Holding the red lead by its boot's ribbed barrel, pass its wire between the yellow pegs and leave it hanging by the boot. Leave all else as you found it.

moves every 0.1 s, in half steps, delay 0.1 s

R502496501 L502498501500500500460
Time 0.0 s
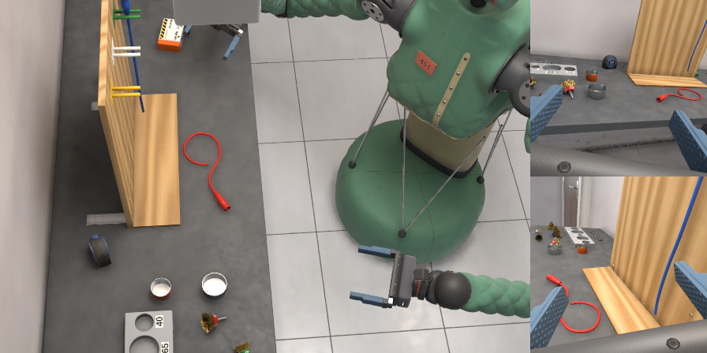C560 R479896581460507409415461535110e541985706 L569909428403507523523505597110e727970442

L492498510497502497460
L477500524494506492460
L456504542488510485500
L438508556485514478460
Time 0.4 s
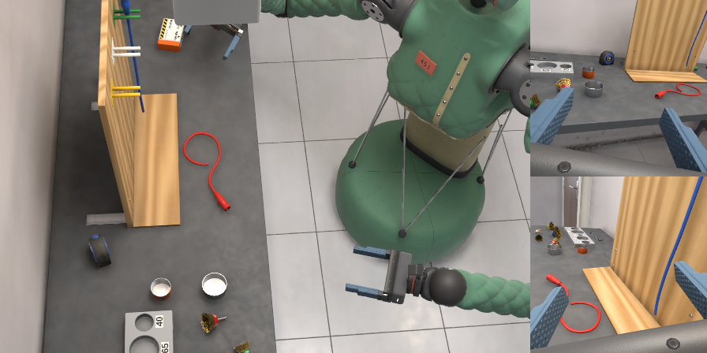C560 R479896581460507409415461535110e541985706 L565909432404512526527507596078e724969440

L429508564481514474472
L428508566482516472500
L428508566482516472500
L428508566482516472500
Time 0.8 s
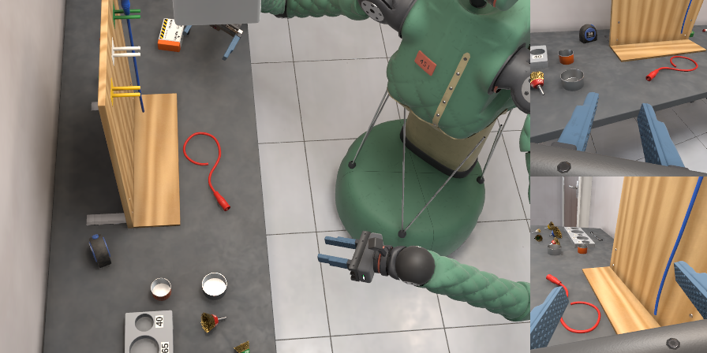C560 R479896581460507409415461535110e541985706 L551912444410530532537513592042e708960432

L431508565481516474500
L430508566480516474500
L431510565480516474500
L431510565482516472500
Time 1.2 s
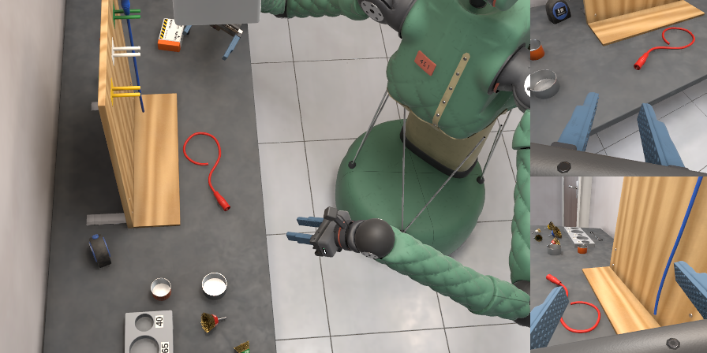C560 R479896581460507409415461535110e541985706 L535914458423552537551517584042e685950427

L431512563482516472500
L431512565481516474500
L434514561481516474500
L434516560481516474500e381452524
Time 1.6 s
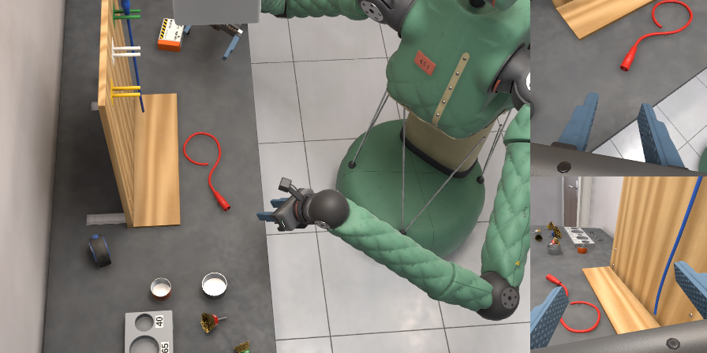C560 R479897581460507409415461535110e541985706 L519918472440571536564516575042e660939427

L432520561481516474500e381454532
L434526560481514474500e385454538
L438532555481514474500
L445542547483514475500
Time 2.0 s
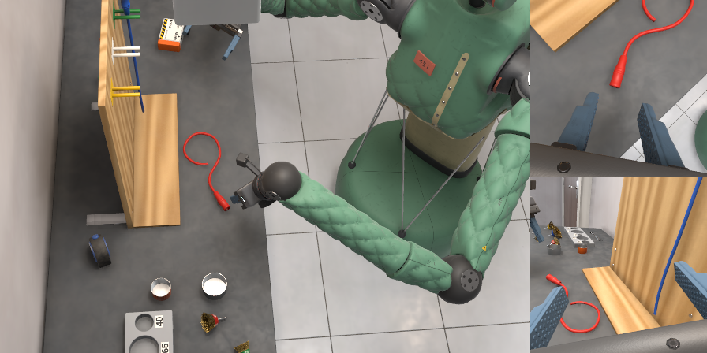C560 R479897581460507409415461535110e541985706 L502924487462587531577511563042e635928433

L460542535487512483500
L481536519492506493500
L494520504
R504496499 L500506500500500500500
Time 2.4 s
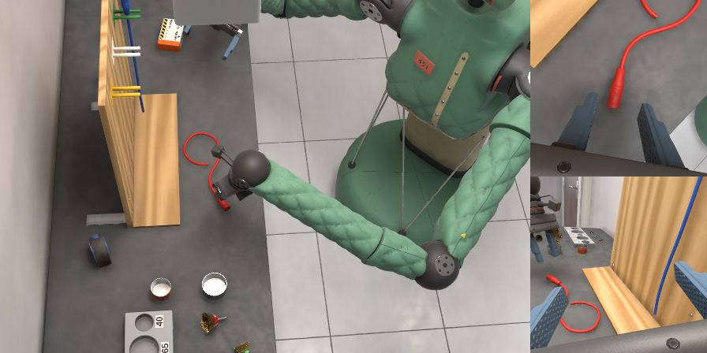C560 R479897581460507409415461535110e540985706 L495932493474593526582507557042e622923439

L502498501
hold
hold
L502496501
R504496501
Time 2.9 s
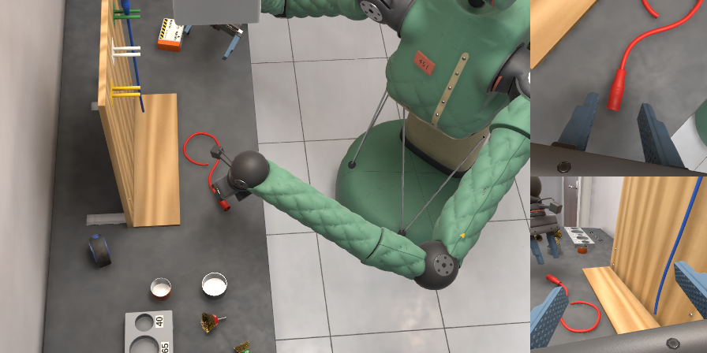C560 R479897581460507409415461535110e541985706 L495934493474593526582507557042e621924440

R504496501 L504492499
L506492500
hold
hold
hold
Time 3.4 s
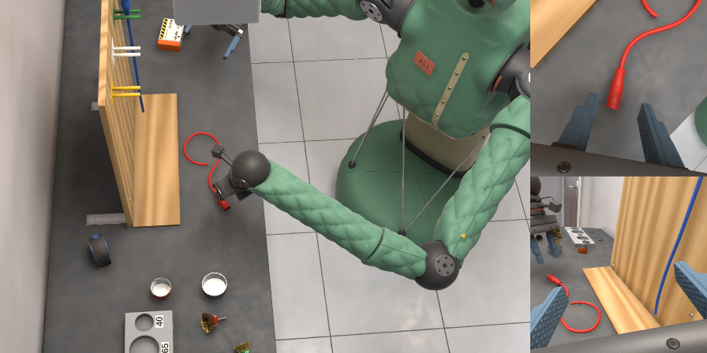C560 R479896581460507409415461535110e541985706 L495933493474593526582507557042e621923440

L497522501
L495548502
L496558501
L496554501
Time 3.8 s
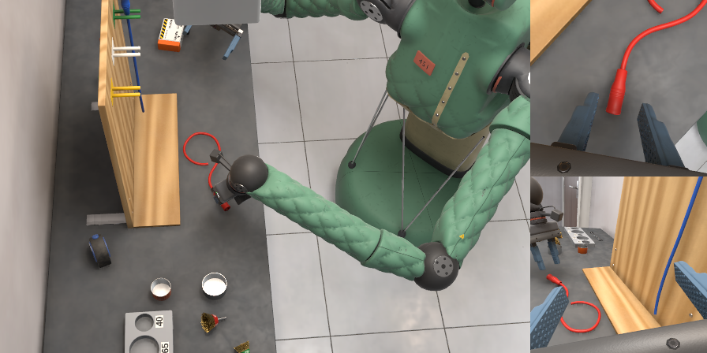C560 R479897581460507409415461535110e541985706 L494939494474593526582507557042e622926440

L497546501
L499532502
L502520501
L502514501
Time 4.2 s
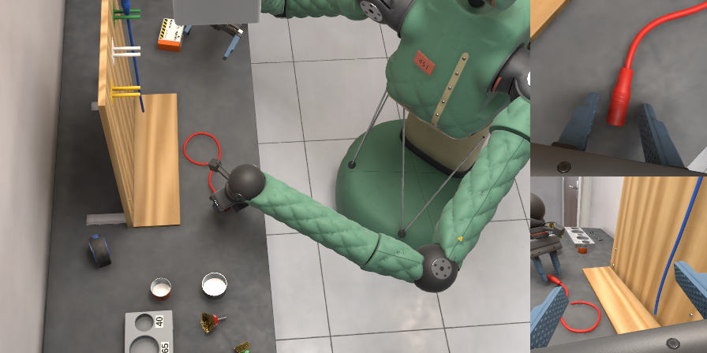C560 R479896581460507409415461535110e541985706 L493949494474593526582507557042e623931441

hold
hold
L502496501
hold
L502496501500502500460
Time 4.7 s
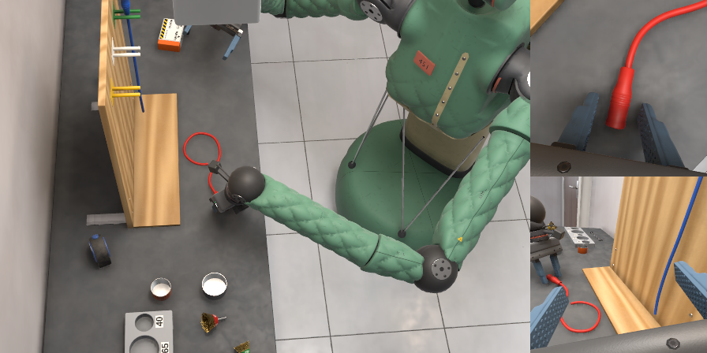C560 R479897581460507409415461535110e541985706 L493951494474593526582507557042e623932441

L502496501500502500460
L502496501500500500466
hold
L503494499
L502478501
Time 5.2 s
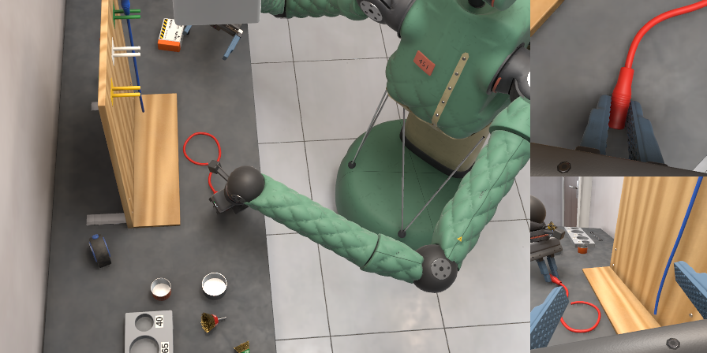C560 R479897581460507409415461535110e541985706 L493951494475593526582507556018e623932442

L500460500497500501500e487490506
L498442499490506505500
L497436497483514507500
L496434494478520509500
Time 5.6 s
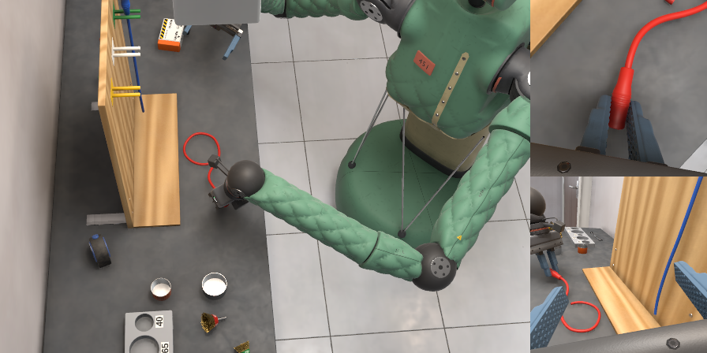C560 R479896581460507409415461535110e541985706 L492946494474593524583508556018e621928441

L496438494475524510500
L494438494474524512500
L492438493473524512500
L491438495473524512500
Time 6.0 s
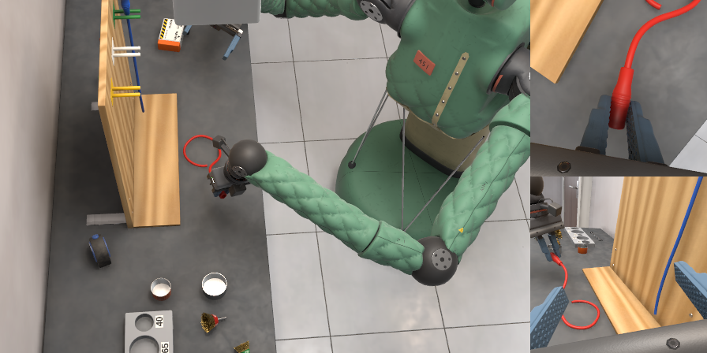C560 R479897581460507409415461535110e541985706 L491933492470595513589523539018e619916440

L491438497474524512500
L489436494473524512500
L489438494473524512500
L489436494473524512500
